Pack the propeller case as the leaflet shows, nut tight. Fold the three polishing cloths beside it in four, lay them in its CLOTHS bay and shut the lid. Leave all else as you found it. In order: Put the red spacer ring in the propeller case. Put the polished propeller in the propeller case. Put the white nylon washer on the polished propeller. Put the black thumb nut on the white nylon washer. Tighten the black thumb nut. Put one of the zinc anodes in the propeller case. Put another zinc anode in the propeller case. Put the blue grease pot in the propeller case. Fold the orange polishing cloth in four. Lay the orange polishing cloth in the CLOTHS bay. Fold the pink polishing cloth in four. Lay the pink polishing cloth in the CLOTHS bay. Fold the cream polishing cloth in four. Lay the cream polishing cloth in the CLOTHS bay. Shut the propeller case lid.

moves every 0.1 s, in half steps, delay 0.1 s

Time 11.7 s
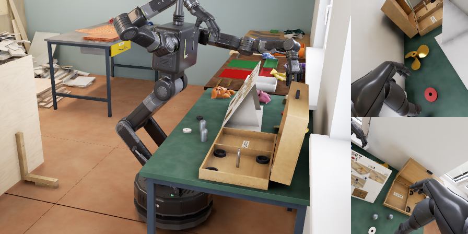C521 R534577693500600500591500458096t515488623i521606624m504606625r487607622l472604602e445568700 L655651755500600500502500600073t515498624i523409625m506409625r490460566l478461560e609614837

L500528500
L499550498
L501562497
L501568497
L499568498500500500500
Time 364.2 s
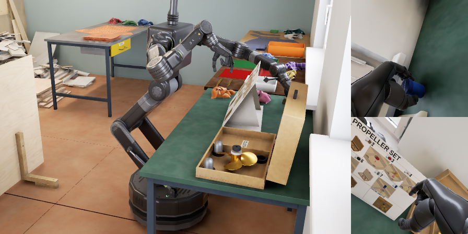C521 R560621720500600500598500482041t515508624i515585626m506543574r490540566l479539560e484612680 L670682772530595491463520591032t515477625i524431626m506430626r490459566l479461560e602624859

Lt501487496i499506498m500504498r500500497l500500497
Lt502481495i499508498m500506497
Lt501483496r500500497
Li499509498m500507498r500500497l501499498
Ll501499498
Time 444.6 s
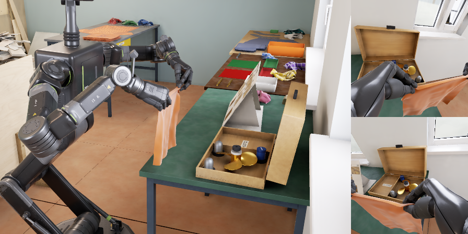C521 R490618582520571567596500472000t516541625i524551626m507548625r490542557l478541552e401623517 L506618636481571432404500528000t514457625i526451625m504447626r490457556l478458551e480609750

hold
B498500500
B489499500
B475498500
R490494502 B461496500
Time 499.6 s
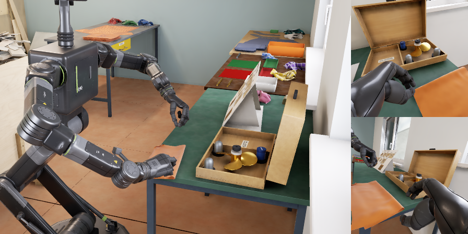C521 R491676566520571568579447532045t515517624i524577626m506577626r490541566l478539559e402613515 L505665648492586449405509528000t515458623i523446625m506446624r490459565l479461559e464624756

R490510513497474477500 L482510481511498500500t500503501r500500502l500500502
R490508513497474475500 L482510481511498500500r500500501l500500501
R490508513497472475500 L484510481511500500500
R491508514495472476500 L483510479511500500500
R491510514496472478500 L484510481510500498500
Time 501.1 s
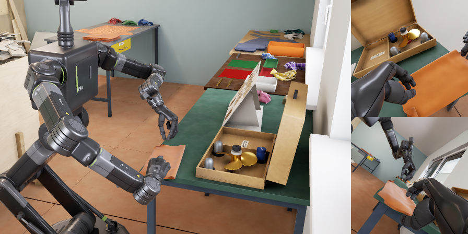C521 R486687579515567573513426566045t515517624i524577626m506577626r490541566l478539559e419627526 L493674634493596473404501528003t515462625i523444626m506444625r490460566l478461560e476633733

R499504509500500500500 L495500498
hold
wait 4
L499498503
hold
hold
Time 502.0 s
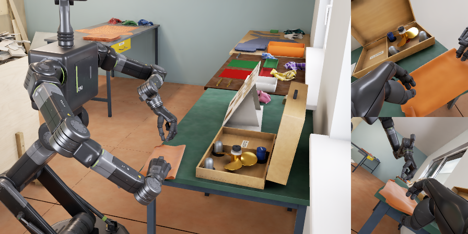C521 R487689581515567573513426566045t515517624i524577626m506577626r490541566l478539559e420628527 L492675633493597475404500528003t515462625i523444626m506444625r490460566l478461560e477633731

hold
R499500509t500501500i500499500m500499500
R498500518
R501502523
R502500521t500503500i500497500m500497500
R503496512t501505499i500497499m500497499
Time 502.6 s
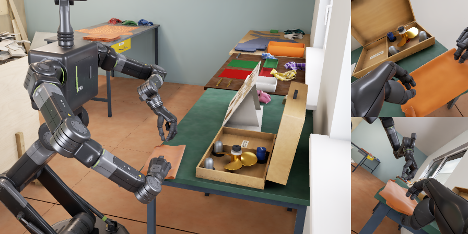C521 R487689583515567573513426566044t515517624i524576626m506576625r490541566l478539559e420628527 L492675633493597475404500528003t515462625i523444626m506444625r490460566l478461560e477633731

R500492504t500502500i500497500m500498500
R499488498t500502500i500498500m500499500
R497486499t500506499i500496499m500496499r500500498l501500499
R497486499t500504500i500496500m500495500r500499500l500500501
R497488499t500504500i500495500m500495500
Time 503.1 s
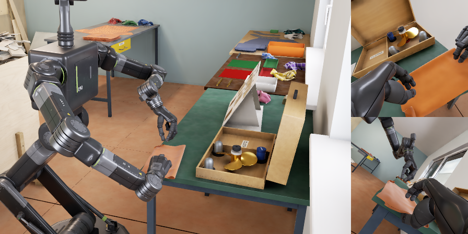C521 R487687585515567573513426566033t515523624i524571625m506572625r490540565l479539559e420628527 L492675633493597475404500528003t515462625i523444626m506444625r490460566l478461560e477633731

R499488498t500502501m500496501r500500501e503488497
R500488500t500503500i500495500m500495500
R499488503t500503500
R500492504t500504500i500495500m500495500
R500494504t500504500
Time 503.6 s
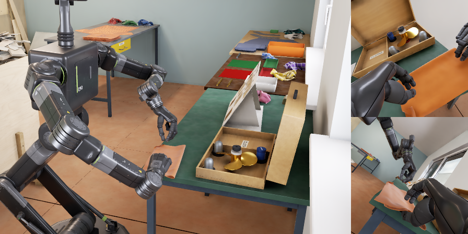C521 R487685584515567573513426566022t515527624i524565625m506565625r490540566l478539560e420625526 L492675633493597475404500528003t515462625i523444626m506444625r490460566l478461560e477633731

R500494506t500504500i500497500m500497500
R501496508t500501500i500499500
R501496508t500506498i499497499m500496498r500500499l501500499
Rt500501500i500499500m500499500r500500501l501500500
Rt500504499i500498499m500498499r500500499l501500499
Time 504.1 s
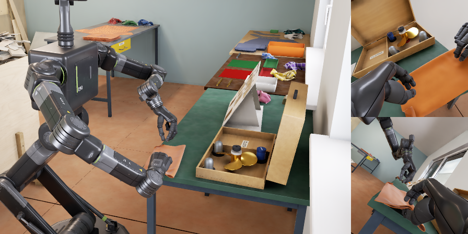C521 R488684585515567573513426566014t515532624i524561625m506561625r490540566l478539560e420625526 L492675633493597475404500528003t515462625i523444626m506444625r490460566l478461560e477633731

Rt501510498i500495499m500496499r500500498l500500498
Rt500502501i500497501m500496501r499500500l500499500
Rt499501501i500498501r500500501
Rt499499502i500497501m500497501l500500501
Rt499503501i500494500m500495500
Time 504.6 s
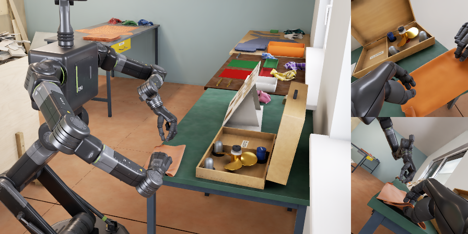C521 R488684586515567573513426566005t515537624i524557626m506556626r490540566l479539559e420625526 L492675633493597475404500528003t515462625i523444626m506444625r490460566l478461560e477633731

Rt500504500m500495500
Rt500506500i500494499m500495500
Rt500508499i500493498m500493499
Rt500507499i500497499m500497498
Rt501514496i498494498m499492496r500500499l500500499
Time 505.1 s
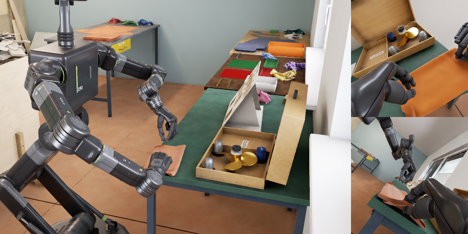C521 R488684586515567573513426566000t515537626i525552626m507553627r490540566l479539559e420625526 L492675633493597475404500528003t515462625i523444626m506444625r490460566l478461560e477633731

Rt502522492i496490497m498488494r500500497l501500497
Rt502526489i496487495m498486492
Rm498486493r500500497
Rr500500497l501500498
Rl500500498
Rr500500497l500500498
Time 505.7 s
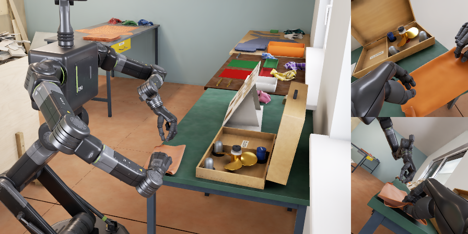C521 R488684586515567573513426566000t515539625i525550626m503550626r490540562l479539556e420625526 L492675633493597475404500528003t515462625i523444626m506444625r490460566l478461560e477633731

Rm503490494r500500497l500500498
Rl500501498
Rr500501497l500501498
Ri495489496l500501498
hold
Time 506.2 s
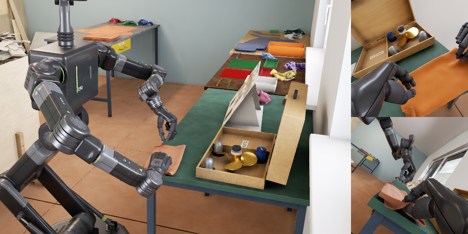C521 R488684586515567573513426566000t516540625i526550626m507551626r490540558l479540553e420625526 L492675633493597475404500528003t515462625i523444626m506444625r490460566l478461560e477633731

Rr499501499l500501499
Rl500501499
Rr500502499
Rm498488494
Rr500502499 L499502503
L499506503502500499500
Ri495488495 L499510503
L498510501504500499500
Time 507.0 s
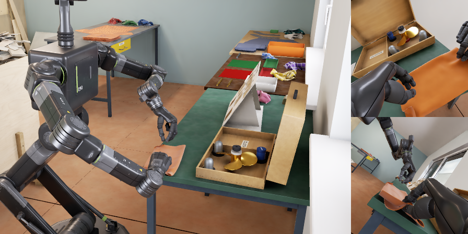C521 R488684586515567573513426566000t517540625i525551626m509551626r490543556l478542551e420625526 L492676633493597476404500528003t515462625i523444626m506444625r490460566l478461560e477633731

Ri496487495 L498512501
L498512501504500499500
L498512501
L498510501502500499500
Rt500525490 L498510501502500499500
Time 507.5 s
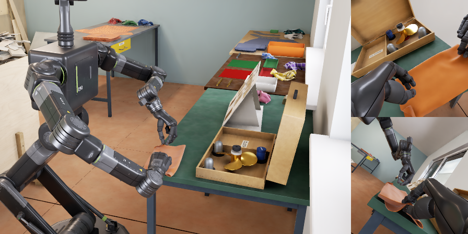C521 R488684586515567573513426566000t517539625i526551626m509551626r490543556l478542551e420625526 L492679633494597479404500528003t515462625i523444626m506444625r490460566l478461560e477635730

L499510503504500499500
L499510503
L499510503502500499500
L498510501502500499500
L499510503504498499500
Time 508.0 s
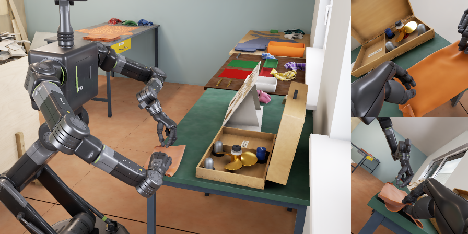C521 R488684586515567573513426566000t517539625i526551626m509551626r490543556l478542551e420625526 L492682633494598481404500528003t515462625i523444626m506444625r490460566l478461560e476636729

L497510503
L497510503502500499500
L496508506
L495504509502500499500
L494502511
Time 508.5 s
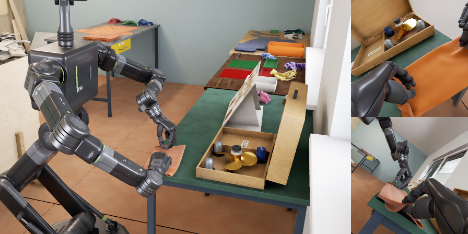C521 R488684586515567573513426566000t517539625i526551626m509551626r490543556l478542551e420625526 L492685634495598483404500528003t515462625i523444626m506444625r490460566l478461560e476637729

L492500512
L492500512
L492500512e499494509
L492500512
L492498512
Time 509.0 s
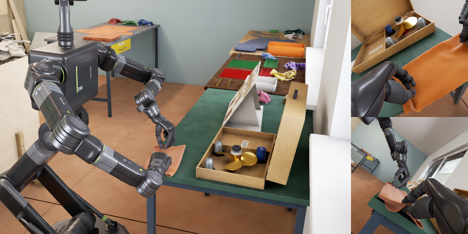C521 R488684586515567573513426566000t517539625i526551626m509551626r490543556l478542551e420625526 L491686636495598483404500527003t515462625i523444626m506444625r490460566l478461560e475637731

L492500512
L493500514
L492500512
L492498512
L494498511
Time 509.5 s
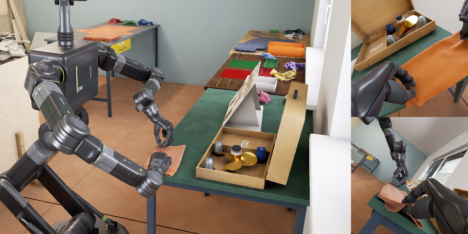C521 R488684586515567573513426566000t517539625i526551626m509551626r490543556l478542551e420625526 L489686639495598483404500527003t515462625i523444626m506444625r490460566l478461560e474637733

L494498513
L494498513
L492498512
L492498512
L492500512
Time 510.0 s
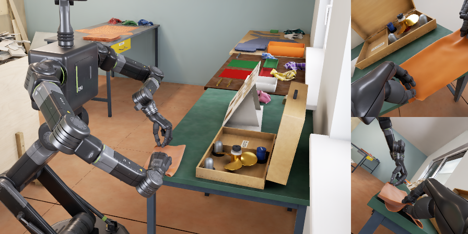C521 R488684586515567573513426566000t517539625i526551626m509551626r490543556l478542551e420625526 L487686642495598483404500527003t515462625i523444626m506444625r490460566l478461560e473636736

L492500512
L492500512
L492498512
L492498512
L492498512
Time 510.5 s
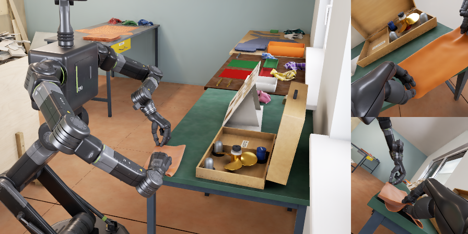C521 R488684586515567573513426566000t517539625i526551626m509551626r490543556l478542551e420625526 L486686644495598483404500527003t515462625i523444626m506444625r490460566l478461560e471636739

L494498511
L495498509
L496498506
hold
hold
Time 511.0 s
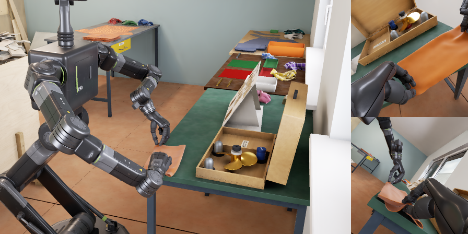C521 R488684586515567573513426566000t517539625i526551626m509551626r490543556l478542551e420625526 L485686646495598483404500527003t515462625i523444626m506444625r490460566l478461560e470636741

hold
R500494506498500501500 L500502500
R500488511494500500500 L500504500
R502480516490500502500 L498504501
R504476520488500503500
R503476523488498503500
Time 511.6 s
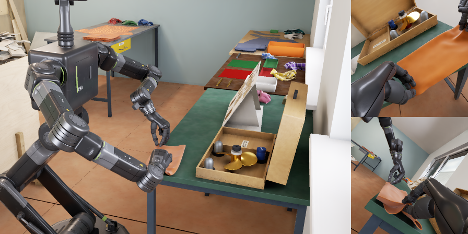C521 R488682588514570570514429569000t517539625i526551626m509551626r490543556l478542551e420623525 L485687646495598483404500527003t515462625i523444626m506444625r490460566l478461560e470636741

R503476523488498503500
R503474523486500501500
R503474523486500501500
R502474521488500503500
R503476523488500503500
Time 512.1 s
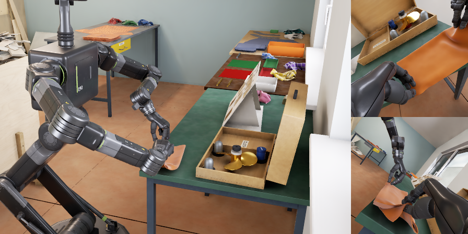C521 R489677592512577562515437576000t517539625i526551626m509551627r490543556l478542551e421615524 L485687646495598483404500527003t515462625i523444626m506444625r490460566l478461560e470636741

R503476525486500503500
R503476525486500503500 Lm500499500
R503478525486500501500
R504478526484500502500
R505480528482498503500
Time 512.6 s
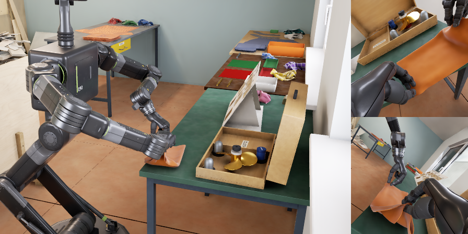C521 R490672598510585552516447584000t517539625i526550626m509551626r490543556l478542551e423608524 L485687646495598483404500527003t515462625i523444626m506444625r490460566l478461560e470636741

R505480528482498503500
R503482529482500503500
R503482529482500503500
R503480529482498503500
R505480528480498504500
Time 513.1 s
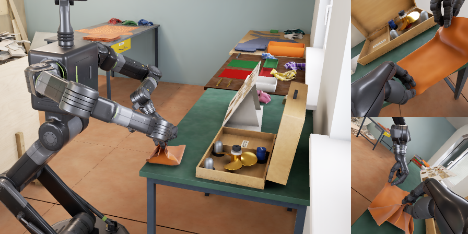C521 R491668605507592538517462591000t517539625i526550626m509551626r490543556l478542551e429598528 L485687646495598483404500527003t515462625i523444626m506444625r490460566l478461560e470636741

R505482528480500504500 Lm500501500
R505484528482500503500
R502484527484500502500
R501484523484498502500
R500486517488500503500
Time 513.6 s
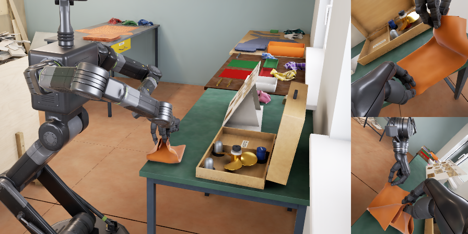C521 R493665611504597523517477596000t517539625i526550626m509551626r490543556l478542551e436585535 L485687646495598483404500527003t515462625i523444626m506445625r490460566l478461560e470636741

R501490513490500502500 L498498501
Lm500499500
hold
hold
hold
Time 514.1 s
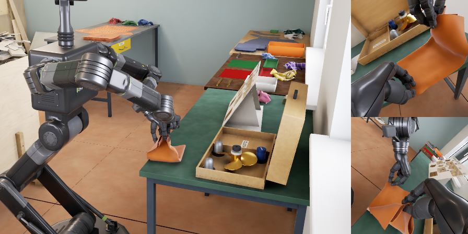C521 R493663613503599517517483597000t517539625i526550626m509551626r490543556l478542551e439580540 L485687647495598483404500528003t515462625i523444626m506444625r490460566l478461560e470636741

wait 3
L497498499
hold
hold
R500500504496500501500 L495494504
R502502510492500501500 L493490509
R502502516487500501500 L490484517
R502504521486500501500 L490482523
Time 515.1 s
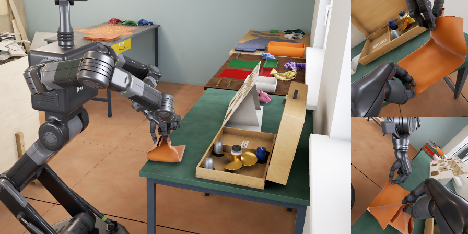C521 R493664614502599514517486598000t517539625i526550626m509551626r490543556l478542551e440579542 L484686647495598483404500528003t515462625i523444626m506444625r490460566l478461560e470636741

R502506521484500502500 L489480526497500499500
R502506521484500502500 L491482525494500500500
R504506520484500502500 L493482526492502501500
R502508521484500502500 L496482527491502499500e478472543
R502508521484500502500 L497482529489500500500
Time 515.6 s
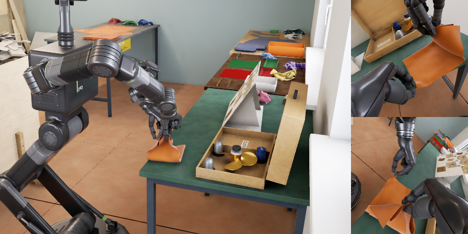C521 R494666618500600500517500599000t517539625i526550626m509551626r490543556l478542551e445572553 L482682654495598479404501528003t515462625i523444626m506444625r490460566l478461560e466632749

R501508519484500502500 L497484529487500501500
R501510519484500502500 L497484529487500501500
R501510519484500502500e515490548 L497484529488500498500
R501512519486500501500e515498544 L496482527488500498500
R501512519486500501500e514498546 L496484527488500498500
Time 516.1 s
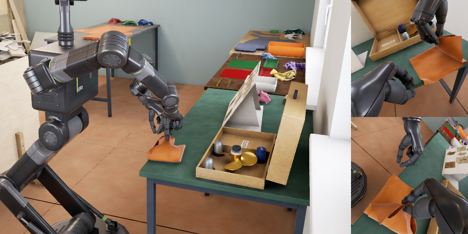C521 R495669623498599486517515597000t517539625i526550626m509551626r490543556l478542551e450568567 L482678661496595469404505528003t515462625i523444626m506444625r490460566l478461560e458625761

R501514519484500502500e514498552 L496484527487502501500
R502512521484500502500e512498551 L498484527487502501500
R502512521484500502500e512502553 L500482528487500501500
R501514519484500502500e512506553 L501482525487500501500
R501514519484500502500e510506552 L504480522487500501500
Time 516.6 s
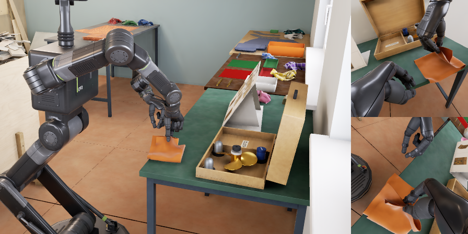C521 R496673628495596472517528594000t517539625i526550626m509551626r490543556l478542551e453568579 L482674668495591459404507528003t515462625i523444626m506444625r490460566l478461560e448617770

R502514521484500504500e509510550 L507478519488502503500
R502514521484500504500e511516549 L511476517486502503500
R504516520486500501500 L514474518486502503500
R504516520486500501500 L513474516486500503500
R502514521484500502500e507520551 L513476516486500503500
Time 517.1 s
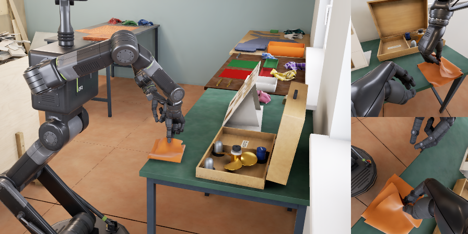C521 R497677633493591459516541590000t517539625i526550626m509551626r490543556l478542551e456571591 L484668673493586449404508528003t515462625i523444626m506444625r490460566l478461560e440609775

R503514523484500502500e508526546 L515478516486500503500
R503514523484500502500e506528543 L515476516486502503500
R501514519486500501500 L511478513487502505500
R500512517487500501500 L511478513489502504500
R501510513490500502500e504524526 L508484510490500502500
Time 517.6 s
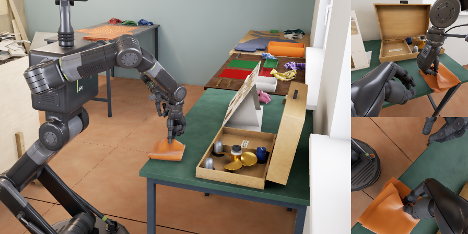C521 R498681638491584447515554583000t517539625i526550626m509551626r490543556l478542551e457576602 L488663676489579440404508528003t515462625i523444626m506444625r490460566l478461560e435604778

R500506511494500500500e505522513 L507486506494500500500
R500502504 L501494502
hold
R499498498500500500500
hold
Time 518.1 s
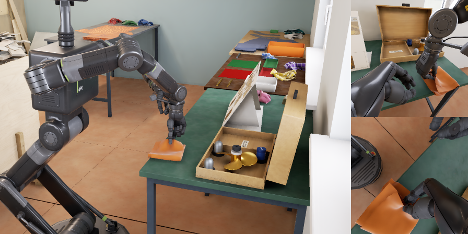C521 R498682640490582444515557581000t517539625i526550626m509551626r490543556l478542551e458580605 L489661678488577437404508528003t515462625i523444626m506444625r490460566l478461560e433603779

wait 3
R499498496 L499498496
hold
L499498496
hold
hold
R499500503498500501500
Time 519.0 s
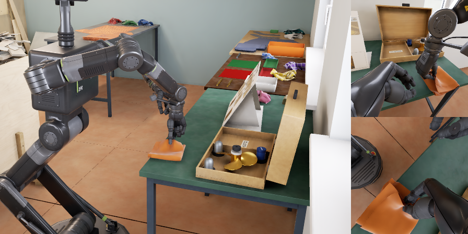C521 R498682639490582444515557581000t517539625i526550626m509551626r490543556l478542551e458580605 L489661678488577437404508528003t515462625i523444626m506444625r490460566l478461560e433603779

R498504505e503514503
R495506510e505518502
R497504508e504514500
R500500504500500500500
R498500501
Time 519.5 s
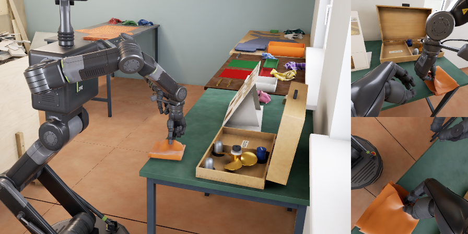C521 R498683641490582443514558580000t517539625i526550626m509551626r490543556l478542551e458582605 L489661678488577437404508528003t515462625i523444626m506444625r490460566l478461560e433603779

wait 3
Rt500522492i495490496m497490494r500500501l500500501
Rt499511496i497498499m498498497r500498504l501499503
Rt499497499i499507500m498507499r500498507l501498507
Rt499493499i499510500m499511499r500498508l500498505
Rt499491499i500514500m499511500l500499503
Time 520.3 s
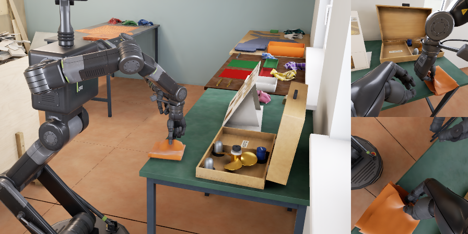C521 R498683641490582443514558580000t515539625i525553626m507554625r490541561l479540555e458583605 L489661677488577437404508528003t515462625i523444626m506444625r490460566l478461560e433603779

Rt499493500i499509499r500499503l500500502
Rt500497500i499503499m500502500r500500502
Ri499498499
Ri500498500m500499500r500500501l500500501
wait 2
R501498508l501500501
